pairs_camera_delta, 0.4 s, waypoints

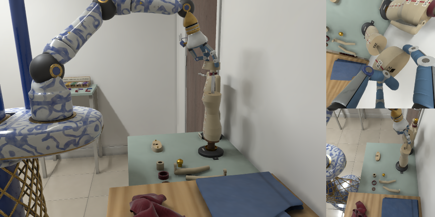R 183 -188 1154, 36 89 29, 92 -39 4, 90, tips 0 27 99, 58 30 148, -59 31 147. Base. Camera 533, -2 -97 -26

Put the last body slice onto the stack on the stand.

position x=+9 y=+2 z=-3 rotation rx=+0.2 ry=+0.1 rz=-0.4 grip=-15 thumb thumb_x=+0 thumb_y=+0 thumb_z=+0 index index_x=-22 index_y=-5 index_z=+1 middle middle_x=+20 middle_y=-4 middle_z=+1 | base forward=+0 left=+0 turn_left=+0.0
